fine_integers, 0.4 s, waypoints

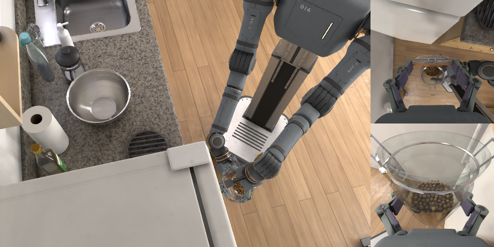R 628 77 932, 40 79 -46, 89 -46 -2, 102. L 685 38 1102, 18 -24 -95, -57 -82 9, 91. Camera 1063 14 2269, -39 -19 -90, -52 85 4
62820,7672,93232,-19701,-11810,-11851,10204,68526,3833,110247,28143,-8642,3644,9105

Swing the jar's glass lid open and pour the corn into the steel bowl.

62849,7619,93465,-19665,-11989,-11810,9255,69458,3116,109943,28391,-8880,2668,10600
